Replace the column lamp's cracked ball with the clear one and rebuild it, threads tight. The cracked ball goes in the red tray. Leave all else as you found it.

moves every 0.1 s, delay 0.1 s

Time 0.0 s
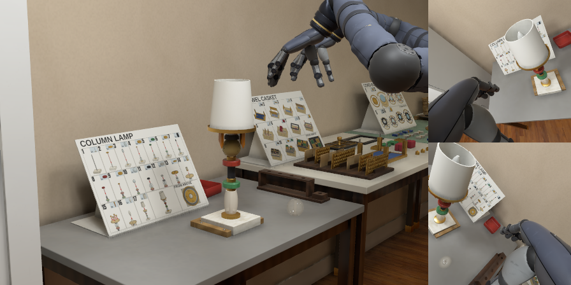C511 R583531686500600500406500534096t515488623i521606624m504606625r487607622l472604602e660494739 L557528597500600500594500466096t515512623i521394624m504394625r487393622l472396602e592515516

hold
Lt500501499i500498499
Lt500508497i500491496m500495498r500498499
Lt499515492i500484491m500490494r500492495l499495497
Lt500520487i500479485m500482487r500485490l499489492
Lt501516487i500484488m500482486r500483488l498483485
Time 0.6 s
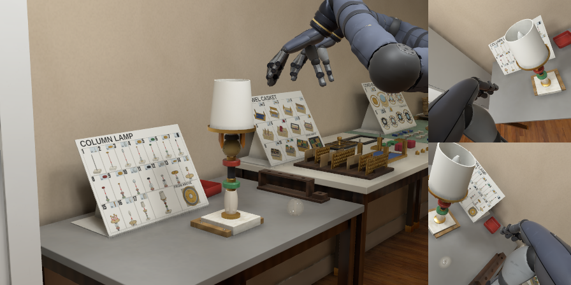C511 R583531686500600500406500534096t515488623i521606624m504606625r487607622l472604602e660494739 L557528597500600500594500466096t515520620i521388621m504389623r487390620l472394601e592515516

Lt500509491i500490490r500489492l499487488
Lm500494495r500492494
Lt500501498r500494495l499496495
hold
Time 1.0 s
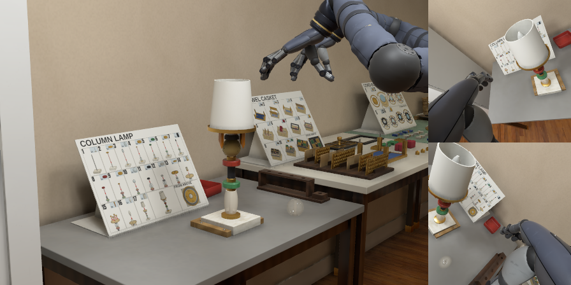C511 R583531686500600500406500534096t515488623i521606624m504606625r487607622l472604602e660494739 L557528597500600500594500466096t515536607i521370608m504370609r487372607l470378587e592515516

hold
Ri501500500r500489501l500498501 Ll500499499
Ri502500500m501500500r500458494l502476507
Rm502500500r502437467l506446496
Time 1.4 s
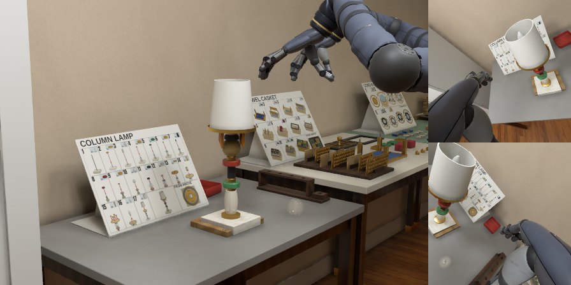C511 R583531686500600500406500534096t515488623i521606624m504606625r487604622l472604603e660494739 L557528597500600500594500466096t515536606i521370607m504370608r487369604l469375583e592515516

Rm502500500r503452448l507440467
Ri501500500l505464455
Rl501491467
Rl500501486
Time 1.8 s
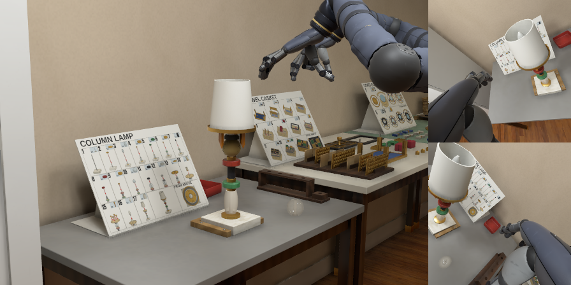C511 R583531686500600500406500534096t515488623i523605624m506606625r490540574l479537575e660494739 L557528597500600500594500466096t515536606i521370607m504370608r487369604l469375583e592515516

Rt500501500i500499500m500499500r500501495l500501495 Lt500499501i500503502m500500501r500501501l501501501
R505498502500501500500t500509501i500488501m500491500l500501497 L503499505500502500500t500496505i500507505m500505504r500505505l502504505
R514496505500503500500t500511501i500485501m500488500r500500497 L506497513500506500500t500496505m500505504r500505505
R526492511500506500500t500514501i500487500m500488500 L512494525500511500500t500497503i500505504m500505504r500506505l501503504
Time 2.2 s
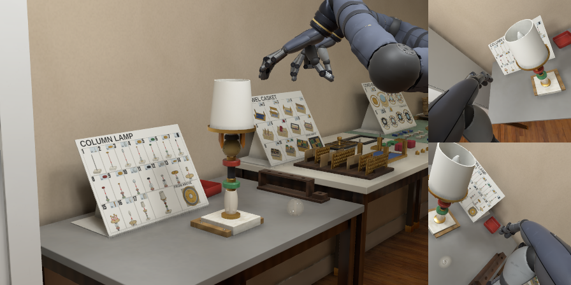C511 R584531686500600500406500534096t515491624i524601625m506603625r490541567l479539560e660494739 L558528597500600500594500465096t515535608i521373610m504371610r487370606l470377585e591515516

R539488516500509500500t500512500i500489500m500488500 L518491536500516500500t500497503i500503503m500504504r500505503l501503504
R546486519500510500500t500512500i500489500m500488500 L522489544500519500500t500497502m500503503
R547486519500510500500t500506500i500495500m500489500 L523489545500520500500t500497502i500501500m501500500
R540488516500509499500t500505500i500496500m500495500 L519491538500517500500t500495502i500504502m500502501
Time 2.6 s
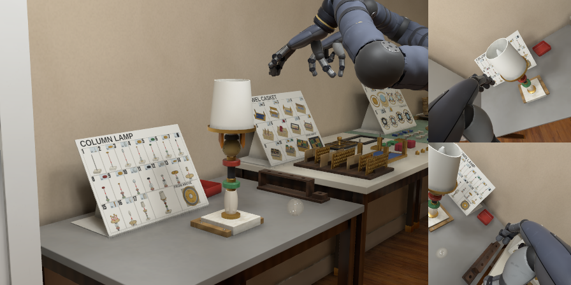C511 R598527692499600500411500545062t515508624i524583625m506586625r490540566l478539560e671493744 L565525611500600500584500446096t515530613i521378614m504377615r487377611l472382591e586514526

R529491511500507499500t500504500m500497500 L513494527501512500500t500499501i501500500m500501501
R516494505500504499500t500499500i500499500m500499500e513497502 L507497515501507500500t500497502i500502502m500502501
R506497501t500508499i500495499m500494499r500500499l501500499 Lt500491505i500505503m500504501
Rt500501500i500499500m500499500r499500500l501500500 L500500500t500502499i500499500m500500499
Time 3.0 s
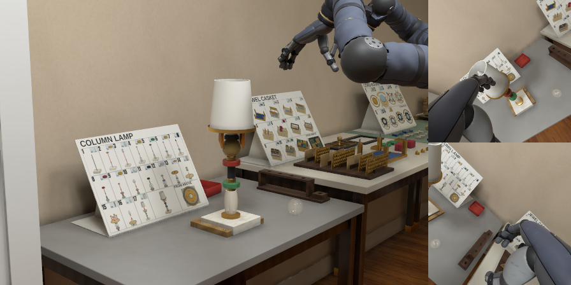C511 R612523697499600500416500554053t515512624i524579625m506580625r490540566l478539560e681493746 L571522624500600500572500430096t515526615i521381616m504379616r487378611l472383592e582512536

Rt500510499i500496500m500496499r500500499l500500499 Li500497498m500498500
Rt500498500i500502500m500502500r500500501l500500501
Lm500499500 B504500505
Ri500503500 Lt500500499 B513500517
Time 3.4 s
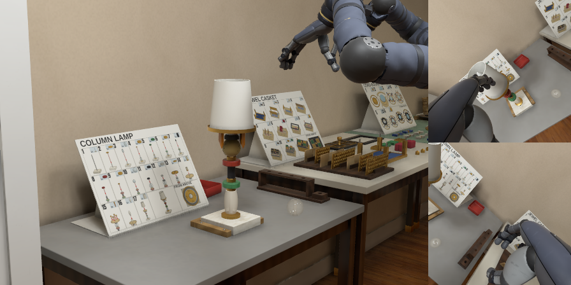C511 R612523697500600500416500554043t515519624i524576625m506577625r490540566l479539559e681493746 L571522624500600500572500431096t515528614i521379615m504378616r487378611l472383592e582512536

B524501534
L495502498 B535502550
R493502498 B544502561
B550503566
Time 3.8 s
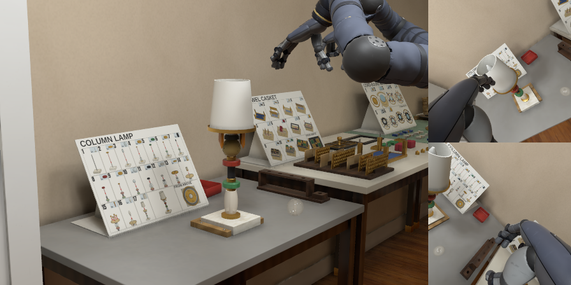C511 R592523690500600499410500544050t515514624i524579625m506579625r490540567l479539560e649493747 L560521613500600500580500439096t514527614i521379615m504378616r487378611l472383592e579512524

B551503569
B548503566
B542502558
B534502546
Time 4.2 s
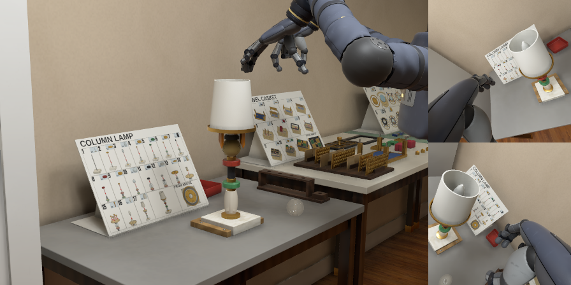C511 R560523675500600500404501528050t515514624i524579625m506579625r490540567l479539560e613493743 L542522594500600500589500454096t514527614i521379614m504378616r487378611l472383592e578512512

B523501531
R503499502 B511500513
L504498503 B504500496
R505498504 B503500480
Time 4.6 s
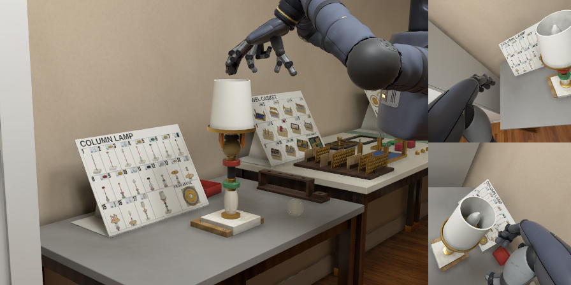C511 R544523664501600500402501518050t515514624i524579625m506579625r490540567l479539560e590493737 L534522581500600500593500463096t514527614i521379614m504378616r487378611l472383592e579512504

B506500465
L497501502500501500500 B509500452
R497502501 B511500441
R499501501500501500500 B513500432
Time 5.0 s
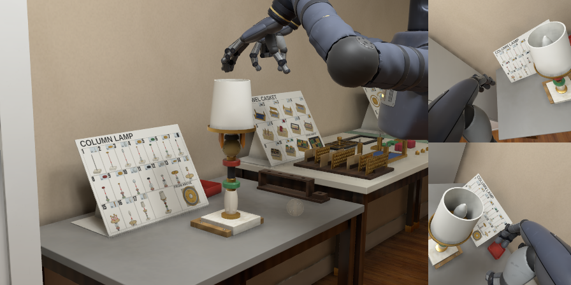C511 R548522675500600500404500527050t515514624i524579625m506579625r490540567l479539560e599493742 L531522593500600500589501454096t514527614i521379614m504378616r487378611l472383592e566512512

R502500502 L502499502 B514499427
B515499424
B514499425
B514499430
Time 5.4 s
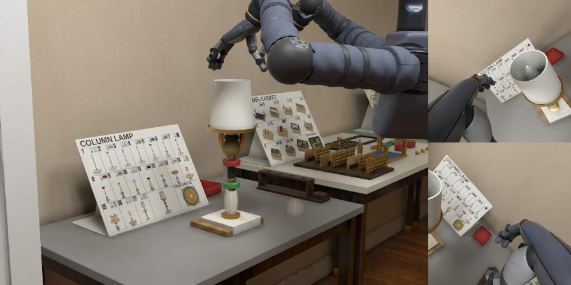C511 R558523699500600500413500549050t515514624i524579625m506579625r490540567l479539560e627493753 L522522624500600500576500434096t514527614i521379614m504378616r487378611l472383592e534512539

B512499438
B510500448
B508500460
R501499498 L501499498 B506500474
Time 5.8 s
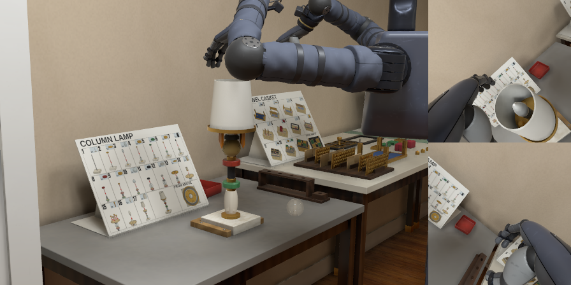C511 R568523714500600500422500563050t515514624i524579625m506579625r490540567l479539560e642493756 L520522645500600500564500423096t514527614i521379614m504378616r487378611l472383592e522512556

hold
R498499498 L499500497
hold
hold
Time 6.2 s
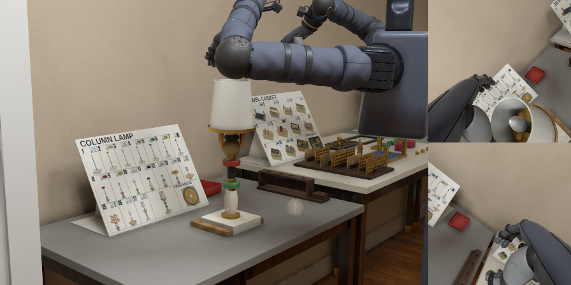C511 R571523718500600500425500566050t515514624i524579625m506579625r490540567l479539560e647493756 L520522651500600500560500420096t514527614i521379614m504378616r487378611l472383592e518512562

R501500500
R501501501500499500500
hold
hold
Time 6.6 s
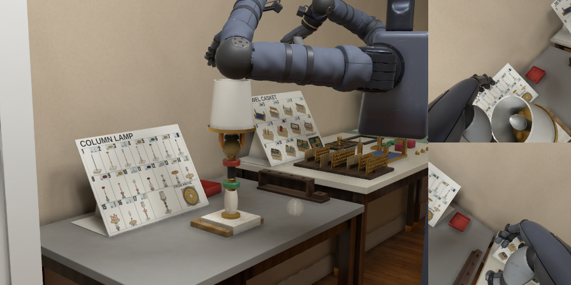C511 R571523717500600500424500565050t515514624i524579625m506579625r490540567l479539560e646493756 L520522651500600500561500420096t514527614i521379614m504378616r487378611l472383592e518512561

R500499499
hold
hold
L499507499
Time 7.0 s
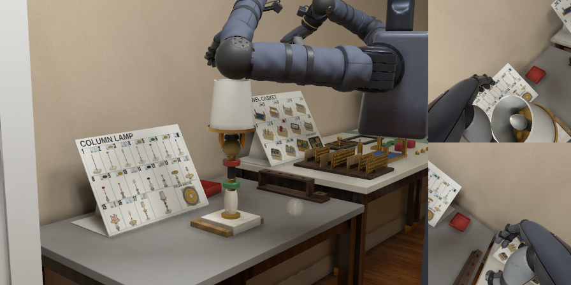C511 R571523717500600500424500565050t515514624i524579625m506579625r490540567l479539560e646493756 L520522650500600500561500421096t514527614i521379614m504378616r487378611l472383592e518512561

L498515498t502497502i500504503m500505503r500503503l500503502
L498523498t502498501i500501500m500501500r500505504
L499527498t501493503i500503501m500502500r500504503
L500525499t500498502i500500501m500499500
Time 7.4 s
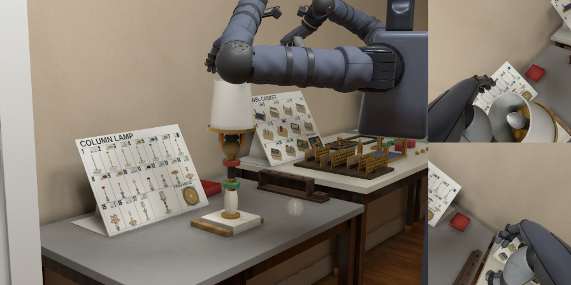C511 R571523717500600500424500565050t515514624i524579625m506579625r490540567l479539560e646493756 L519527650500600500561500421096t515525615i521381616m504381617r487380614l472387596e518516559

L500519500t500498501i500502501m500502501
L500510500t500493503i500506503m500504502
Lt500501500i500501501m499500500
Lt500497501i500502501m499500500
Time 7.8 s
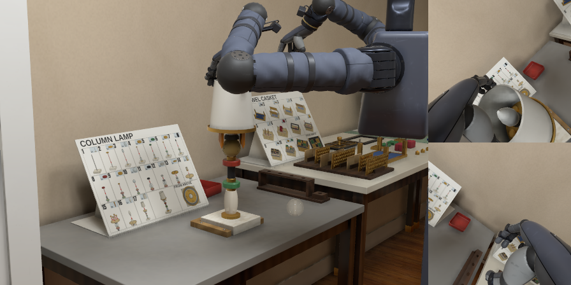C511 R571523717500600500424500565050t515514624i524579625m506579625r490540567l479539560e646493756 L519536650500600500561500420096t515520618i521384617m504382617r488382615l473388597e518520557

Lt500504499i500500501m500501502r500503502l499508506
Lt500493504i500509506m500511507r500512507l499510507
Lt500491505i500510506m500511507r500512506l500508505
Li500515505m500512505r500512504
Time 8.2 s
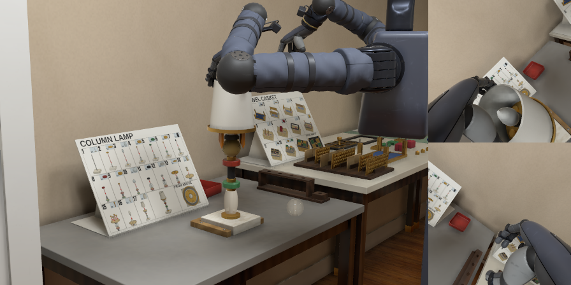C511 R571523717500600500424500565050t515514624i524579625m506579625r490540567l479539560e646493756 L519536649500600500561500420096t515518620i521388621m504388622r488390620l472397603e518520557

Lt501500500i500504501m500512502r500511501l500502501
Lt501495502i500504502m500499500r500502500l500499500
Lt500487503i500504502m500497499
Lt499480505i499510504m501499500
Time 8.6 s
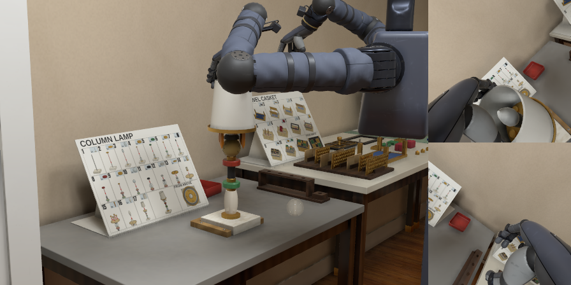C511 R571523717500600500424500565050t515514624i524579625m506579625r490540567l479539560e646493756 L519536649500600500561500420096t515518620i522389622m504395625r488399622l472398604e518520557

Li499514504m500503500
Li499516505
L500500501t500486503i499514504l500499500
L500491500
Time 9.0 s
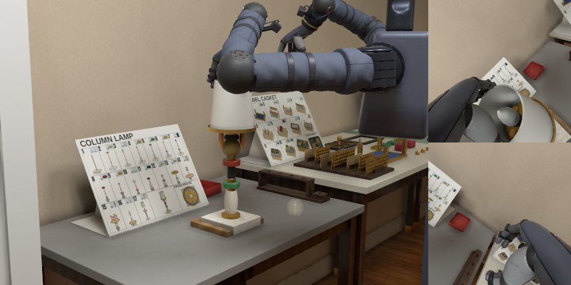C511 R571523717500600500424500565050t515514624i524579625m506579625r490540567l479539560e646493756 L519535649500600500561500421096t515514622i521391623m504395625r488398622l472399604e519520557

L500480500
L500467500
L500459500i499512504m501504501
L500454500
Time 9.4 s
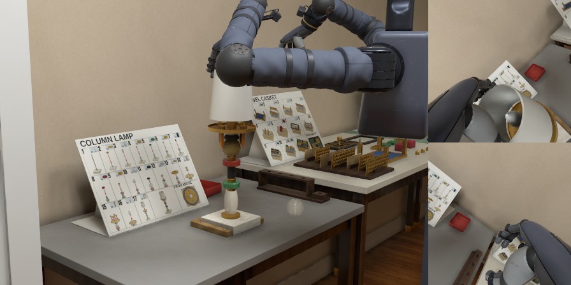C511 R571523717500600500424500565050t515514624i524579625m506579625r490540567l479539560e646493756 L519523649500600500561500421096t515512622i521390622m504394624r488397622l472398604e518514560

L501454501
L500455500e502471512
L500455499
L498454498e506468508
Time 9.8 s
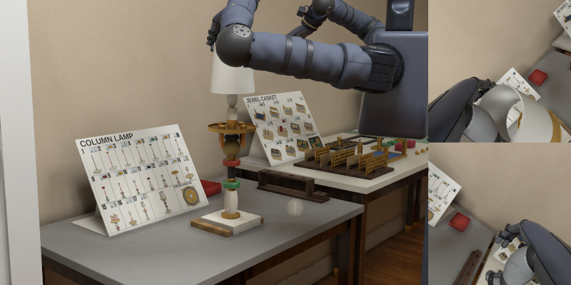C511 R571523717500600500424500565050t515514624i524579625m506579625r490540567l479539560e646493756 L519506649500600500561500421096t515512622i522390622m504394625r488397622l472398604e518505565

L495455495500498500500e509465503
L487466487500495500500
L477481479500492500500e507487485
L467498471500489500500e507496473
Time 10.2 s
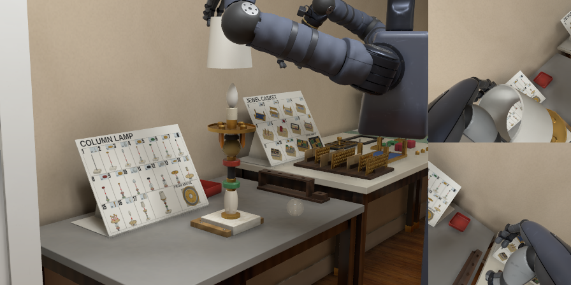C511 R571523717500600500424500565050t515514624i524579625m506579625r490540567l479539560e646493756 L513490645500600500566500425096t515512622i522390622m504394625r488397621l472398604e522492564

L462510466500487501500e506505469
L461518464500487501500t500489503i499514505
L463521466500487500500
L465524468500488500500
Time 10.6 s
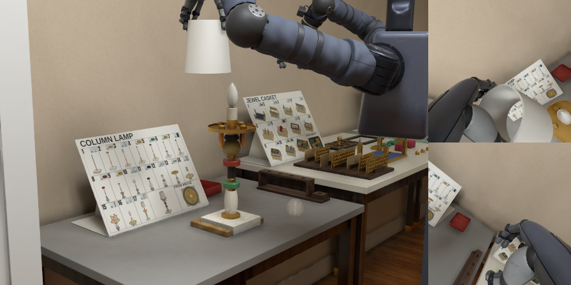C511 R571523717500600500424500565050t515514624i524579625m506579625r490540567l479539560e646493756 L497496630500600500579500438096t515514622i522389622m504395625r488397621l472398604e523496552

L466528470500488500500
L467532471500489500500t500485503i499514505m500502500
L469535472500489501500
L471538473500490501500
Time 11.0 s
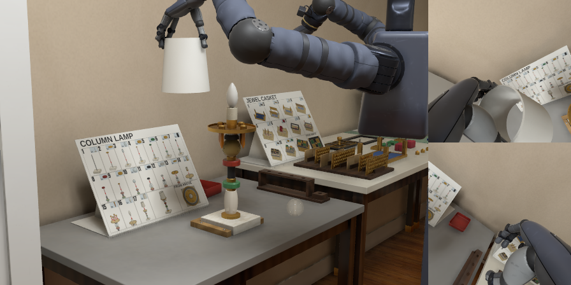C511 R571523717500600500424500565050t515514624i524579625m506579625r490540567l479539560e646493756 L484507619500600500587500451096t515513622i522388621m504394625r488397621l472398604e525503544

L474540476500491500500t500489502
L476542478499492500500
L478545480499492500500t499490502i498518506m500505501
L480547482500493500500
